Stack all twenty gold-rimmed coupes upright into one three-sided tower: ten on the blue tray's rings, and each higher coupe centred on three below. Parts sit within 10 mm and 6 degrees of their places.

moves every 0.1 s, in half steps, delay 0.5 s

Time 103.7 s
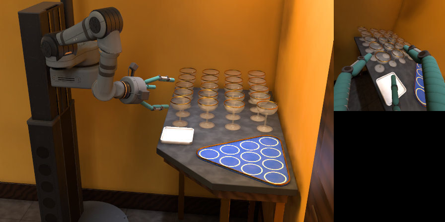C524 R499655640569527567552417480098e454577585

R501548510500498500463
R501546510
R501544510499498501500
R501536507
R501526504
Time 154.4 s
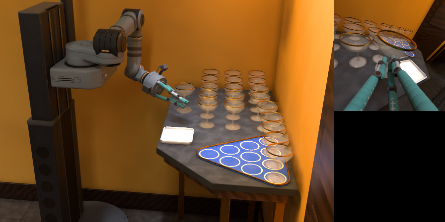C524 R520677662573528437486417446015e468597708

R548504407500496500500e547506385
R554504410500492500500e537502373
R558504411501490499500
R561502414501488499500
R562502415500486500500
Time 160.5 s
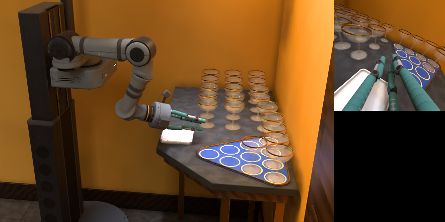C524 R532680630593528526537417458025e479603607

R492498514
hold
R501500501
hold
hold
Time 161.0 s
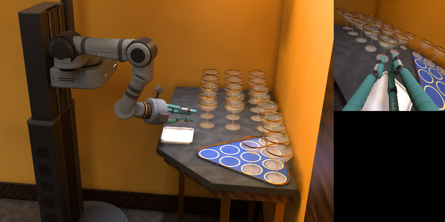C524 R525679645584527547545417468025e480603606

hold
R513508507
R528518517
R544528527
R555532533
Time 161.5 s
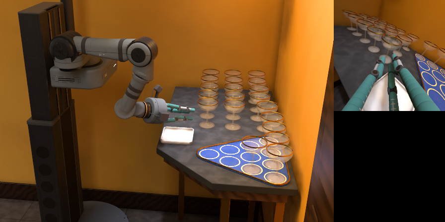C524 R524679646583527549546417469025e480603606

R555532533
R551528531
R542522525
R534514520
R525508514
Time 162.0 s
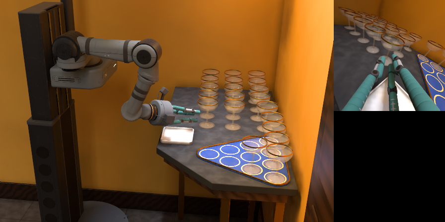C524 R533684652583527549546417469025e486607613

R517504508
R508502503
hold
hold
hold
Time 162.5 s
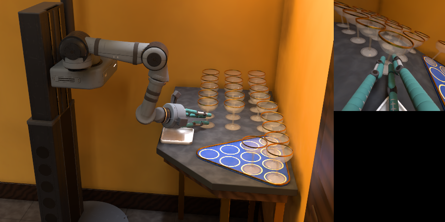C524 R544690658583527549546417469025e491611622

R500500500500500500485
hold
hold
hold
hold
hold
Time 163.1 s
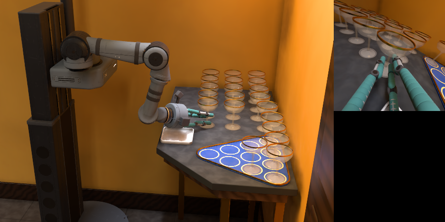C524 R545690659583527549546417469023e492611623

R500492500
R500478497
R499466482500506500500
R497462455500514500500
R504464428501524499500
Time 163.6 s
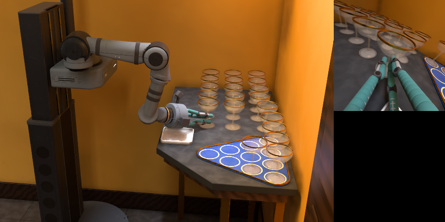C524 R545690659583527549546417469015e492611623

R516472408501532499500
R531482401500536500500
R545490404500538500500
R552496405499538499500
R554500407499538499500
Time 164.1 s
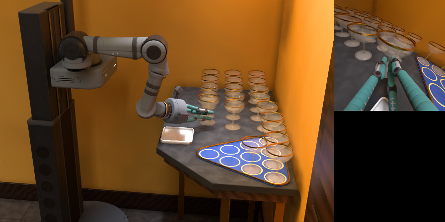C524 R545682650587528540543417464015e489603620

R555500405500540500500
R555500408500540500500
R554500410500538500500
R551502412500538500500
R547502419500534500500
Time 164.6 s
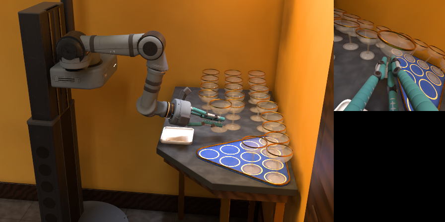C524 R557679624596527508528417452015e488600617

R540502432499530501500
R528502449499522501500e527506504
R520500466500516500500
R511500480500510500500
R504500493
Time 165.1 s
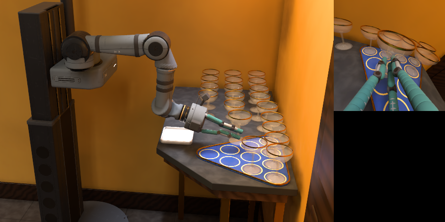C524 R572680598592527474509417445015e494601619

hold
hold
R508506497
R516514496
R514524494
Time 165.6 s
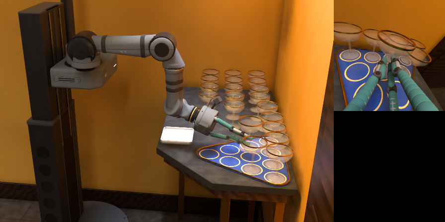C524 R575680591589528464504417444015e498602619

R508530497
R504528499
R500524500
R500518500
R500510500
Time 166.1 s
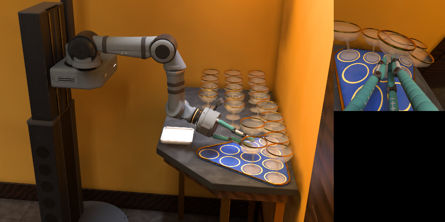C524 R578683590589528464504417444015e499605619

R500506500
hold
hold
R500502500500500500510
hold
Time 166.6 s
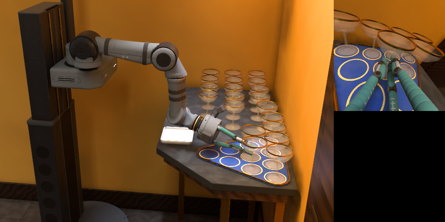C524 R579689590589528464503417445015e500611619

hold
hold
hold
hold
R484498507
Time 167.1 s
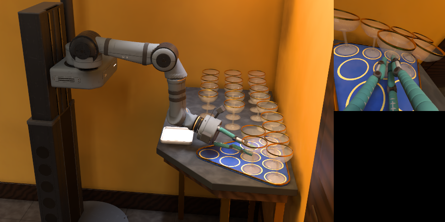C524 R578689590589528464503417445021e500611618

R467494513
R445486521
R429484531
R425484549500504500500
R429486565499506499500
R438488579499508499500
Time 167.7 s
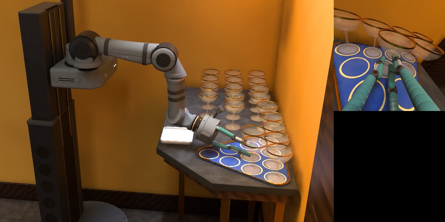C524 R575688591589528464504417445025e498610619

R443492588499510499500
R450494592499512499500
R453496595500512500500
R455496596500512500500
R456498595499512499500
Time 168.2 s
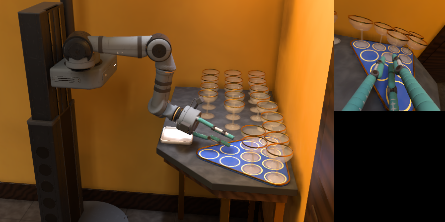C524 R555684608588528461501417444025e493605635

R458502596499512499500
R458506599500512500500e459504617
R456510598500510500500
R458514596500508500500
R456516595
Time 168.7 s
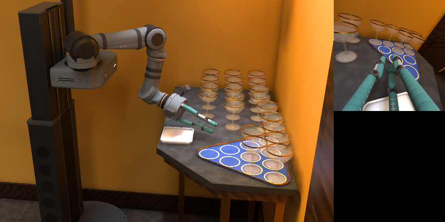C524 R544683631584527453496417445025e484604668

R455516596
R456510598
R462504598501498501500
R476490595500494500500e467492552
R491476591500492500500
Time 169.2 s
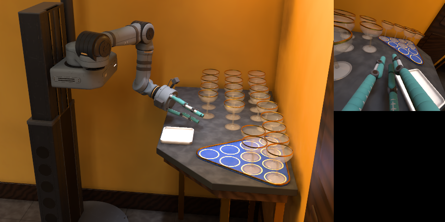C524 R532686657580527447492417445025e471607694

R503472579500494500500
R507470561500494500500
R507476541
R507484527500496500500
R506492514
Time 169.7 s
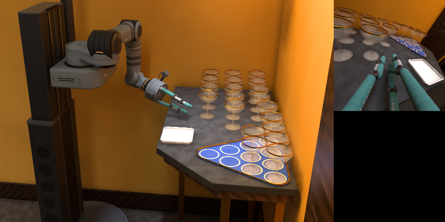C524 R523685683582527450494417445025e460607709

hold
hold
hold
R513510496
R528518489
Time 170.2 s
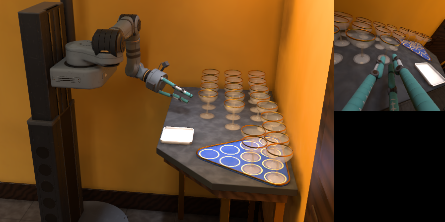C524 R525679693584527453496417445025e460603711

R547528479
R557534472
R557534472
R551528475
R542520477
R534514480
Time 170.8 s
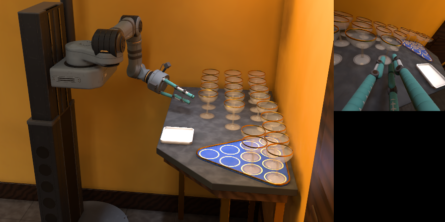C524 R529682692584527453496417445025e464606710

R525510486
R518506490
hold
R501500499
hold
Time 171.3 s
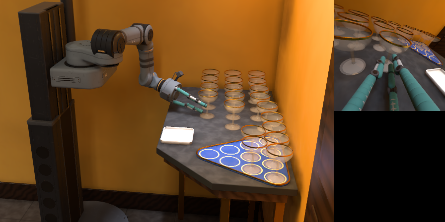C524 R543689685584527452496417445025e475613705

hold
R500500500500500500485
hold
hold
hold
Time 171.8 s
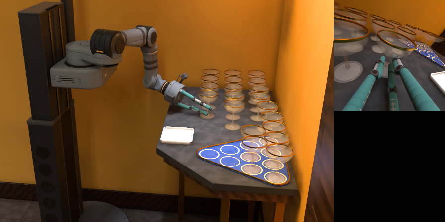C524 R546690683584527453496417445025e477614703

hold
hold
R500492500
R500480497
R499466484
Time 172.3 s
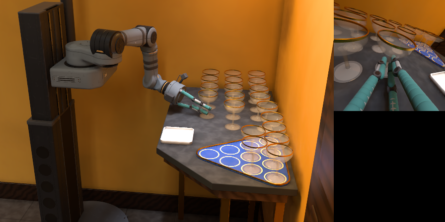C524 R546690683584527453496417445016e477614703

R497458460500498500500
R497456435500494500500
R499460414500494500500
R501470402499494499500
R507480400499492499500
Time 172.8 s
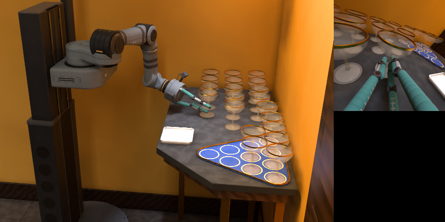C524 R546686682584527453496417445015e476609702

R514488401499490499500
R523496401500492500500
R535502405500492500500
R548506410500490500500
R558508414500490500500
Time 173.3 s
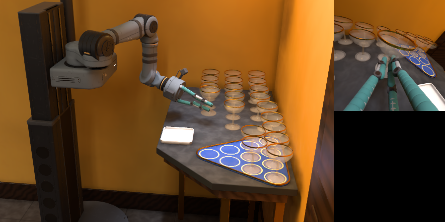C524 R546677659587528459500417445015e479598686

R567506422501490499500
R569506428500490500500
R571508432500490500500
R565506441500492500500
R555504451500492500500
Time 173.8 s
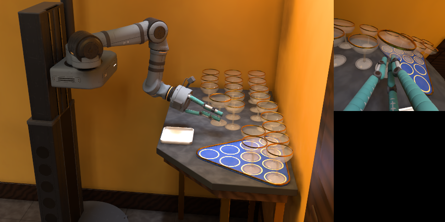C524 R557678634590528467505417445015e490599659

R542504463500494500500
R530502476500496500500
R520500489
hold
R501498499500500500500
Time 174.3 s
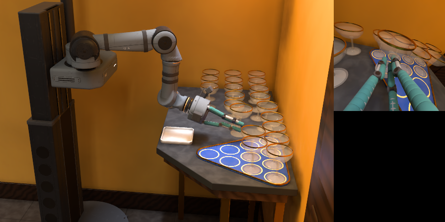C524 R574680616593527474509417446015e498601635

hold
R500500500
R506504500
R513508499
R514518497
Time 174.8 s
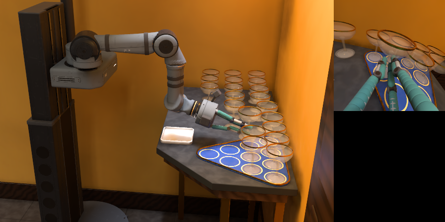C524 R579680613593527476510417446015e500602631

R511528497
R506532497
R501528499
R500520500
R500514503
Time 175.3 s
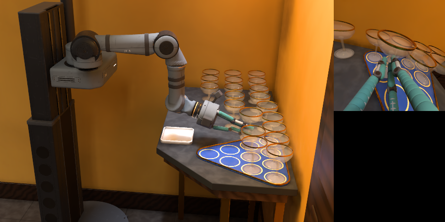C524 R581682612593527476510417446015e501604630

R499510501
hold
hold
R500502500501500501510
hold
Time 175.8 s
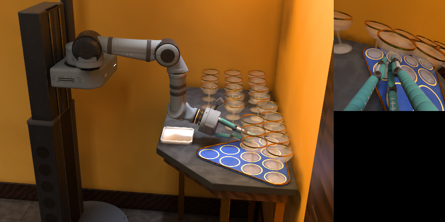C524 R582689612593527476510417446015e501611630

R500502500500500500500
hold
hold
hold
R486496503
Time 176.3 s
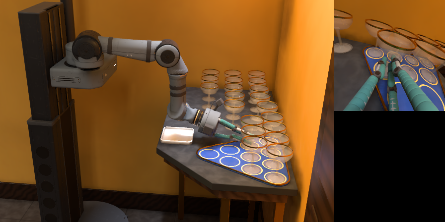C524 R582689612593528476511417445022e502611630

R467492507
R445488516
R429486523
R422486538500502500500
R424490557500504500500
R433494575499506499500
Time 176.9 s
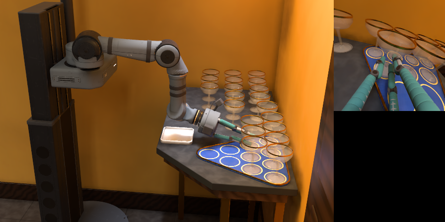C524 R580689612593528476510417445025e500610631

R443498585499506499500
R450502589499508499500
R453504592499508499500
R458502596500508500500e462504620
R462500598500508500500
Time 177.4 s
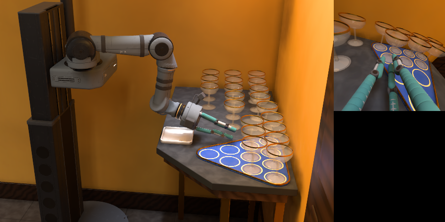C524 R561686623593528475510417445026e492606645

R466502599500508500500
R463502599500508500500
R462502598
R462502598500502500500
R460502596
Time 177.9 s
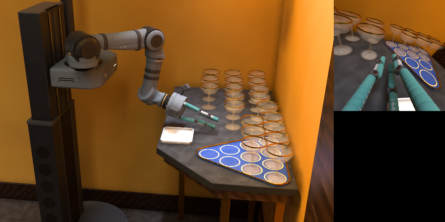C524 R548686647591528469506417445025e482607675

R459500595500498500500
R459498595500494500500e455500559
R462494595500492500500e462496558
R470486595500490500500e465486547
R479478592500490500500e475484542
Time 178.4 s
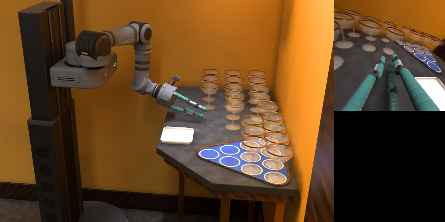C524 R538686674590527465504417445026e467607697

R490476578500490500500e489480534
R499478564500492500500
R501482544500494500500
R501486530
hold
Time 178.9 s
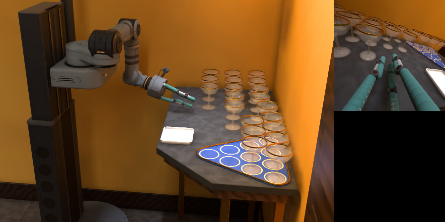C524 R527684699592527471507417445026e457606711

R501498504
hold
hold
R514508497
R531518494
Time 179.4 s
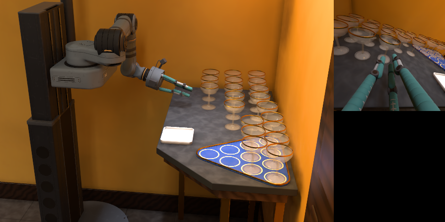C524 R527679713593527476510417446026e456602714

R551530492
R562534489
R562532486
R557528486
R548522489
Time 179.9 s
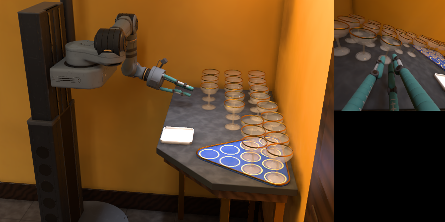C524 R530681712593527476510417446025e459604714

R540516492
R527510493
R518504496
R510502496
hold
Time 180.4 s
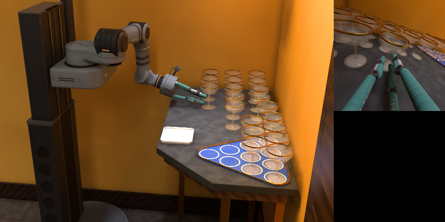C524 R547689709593527475510417446025e471613711

R500500500
hold
R500500500500500500485
hold
hold
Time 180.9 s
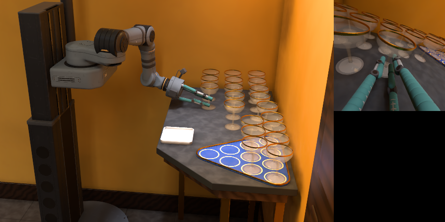C524 R550690708593527476510417446026e474614709

hold
hold
R500500500500500500494
R500498500
R499486499
R497470492
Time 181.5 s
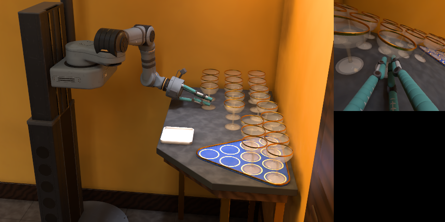C524 R550690708593527476510417446016e474614709

R496460465
R493458436500502500500
R494464412500504500500
R494470398499506499500
R494478393
R496482391499504499500
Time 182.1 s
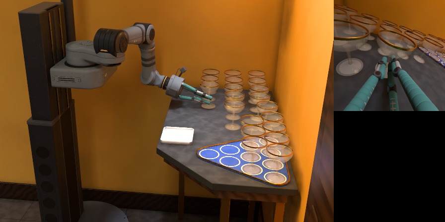C524 R550685705593528476511417446015e474608707

R499486391500506500500
R501492391
R504496391500504500500
R503498390499504499500
R503500390499504499500
